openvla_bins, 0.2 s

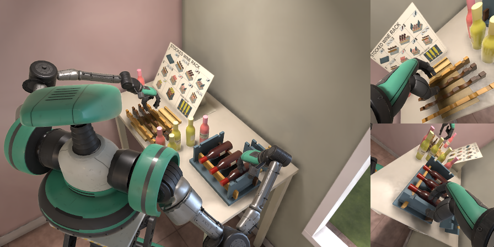R 245 198 1166, 1 72 69, -58 -56 59, 25, tips 15 27 124, 24 67 125, 6 67 125, -10 40 66, -22 39 59. L -170 -82 1443, -2 72 70, -83 38 -42, 32, tips 15 -23 124, 24 -70 125, 6 -71 125, -10 -40 66, -21 -39 60. Base. Camera 1093, 1 -71 -70

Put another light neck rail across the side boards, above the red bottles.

128 128 128 128 128 128 68 128 128 128 128 128 128 128 128 128 128 128 128 128 128 128 142 133 156 127 125 123 86 128 128 128 128 128 128 128 128 128 128 128 128 128 128 128 128 128 128
